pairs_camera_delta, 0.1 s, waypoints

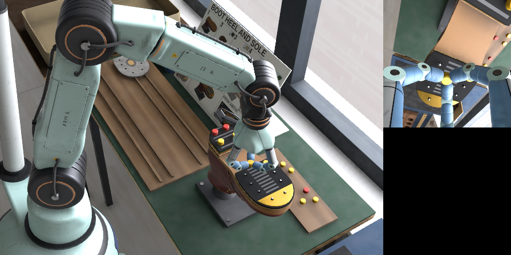R 138 88 1161, 1 69 73, 91 -32 28, 11, tips 0 -14 131, 11 6 131, -12 6 131. Base. Camera 1947, 1 -70 -72

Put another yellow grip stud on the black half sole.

position x=-10 y=+15 z=+4 rotation rx=-0.5 ry=-0.2 rz=+1.3 grip=-11 thumb thumb_x=+0 thumb_y=+5 thumb_z=-3 index index_x=-6 index_y=-5 index_z=-4 middle middle_x=+6 middle_y=-5 middle_z=-4 | base forward=+0 left=+0 turn_left=+0.0
